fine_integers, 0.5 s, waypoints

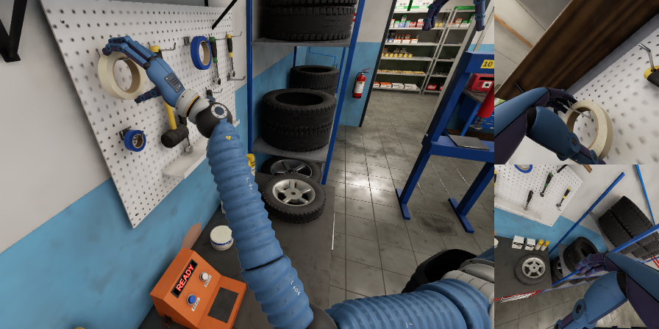R 437 53 992, 0 0 -100, 100 0 0, 116, tips 15 -27 139, 23 111 142, 6 111 142, -11 111 137. L 632 935 905, 70 71 -6, 8 -17 -98, 111, tips 15 18 142, 23 -108 142, 6 -108 142, -11 -105 138. Camera -11 925 1023, 76 -35 -54, -43 -90 -1
43696,5289,99244,-22216,-22209,45,11620,1502,-2702,13872,2305,11070,14224,606,11095,14215,-1056,11149,13747,63218,93540,90525,-16069,5025,-7266,11055,1502,1755,14220,2302,-10804,14216,620,-10797,14245,-1071,-10502,13804

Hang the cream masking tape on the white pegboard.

43643,5253,99259,-22218,-22208,21,11620,1502,-2701,13873,2305,11069,14224,607,11094,14215,-1056,11148,13747,56922,87315,88869,-16063,5025,-7262,11620,1505,2643,13858,2300,-11127,14215,618,-11114,14241,-1070,-11118,13798
